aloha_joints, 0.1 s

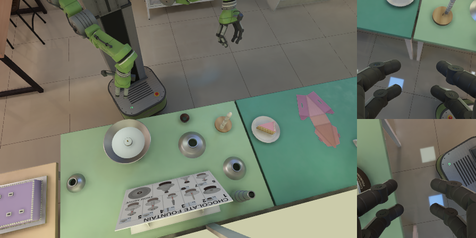R joints -11 -25 78 52 100 155 -31, 431 -183 973, -14 -24 -96, -87 49 0, 41, tips 18 -31 146, 18 26 146, -18 26 146, -18 -26 146. L joints 31 -16 74 65 61 -121 97, 539 381 1082, 49 -8 -87, -17 -99 0, 44, tips 18 32 146, 18 -28 146, -18 -28 146, -18 28 145. Torso joints 805. Base. Camera 1008 -254 1820, -32 24 -92, 55 84 3
[0.549, -0.288, 1.286, 1.133, 1.067, -2.117, 1.695, 0.35, 0.018, 0.032, 0.146, 0.018, -0.028, 0.146, -0.018, -0.028, 0.146, -0.018, 0.028, 0.145, -0.189, -0.429, 1.366, 0.908, 1.750, 2.712, -0.537, 0.32, 0.018, -0.031, 0.146, 0.018, 0.026, 0.146, -0.018, 0.026, 0.146, -0.018, -0.026, 0.146, 0.805, 0.000, 0.000, 0.000]

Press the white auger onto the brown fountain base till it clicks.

[0.549, -0.288, 1.286, 1.132, 1.067, -2.117, 1.695, 0.42, 0.018, 0.035, 0.147, 0.018, -0.035, 0.146, -0.018, -0.035, 0.146, -0.018, 0.035, 0.146, -0.286, -0.395, 1.384, 0.847, 1.725, 2.689, -0.599, 0.35, 0.018, -0.030, 0.147, 0.018, 0.029, 0.147, -0.018, 0.029, 0.147, -0.018, -0.029, 0.147, 0.805, 0.000, 0.000, 0.000]
